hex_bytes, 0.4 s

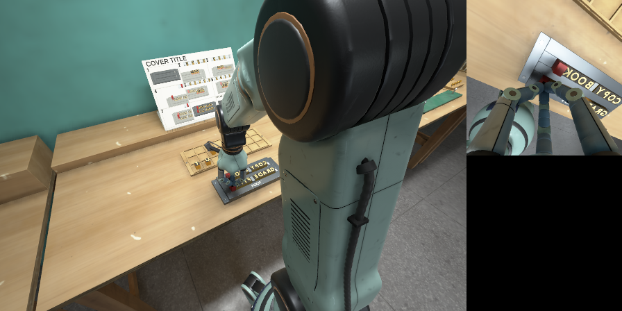R -3 514 413, 0 100 1, 88 0 47, 1, tips 0 -9 147, 8 3 147, -7 3 147. Base. Camera 577, 0 69 72, 100 0 0

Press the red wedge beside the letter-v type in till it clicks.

8178236E3800800800FEF8008008008257DD7E67D78017E7800800800
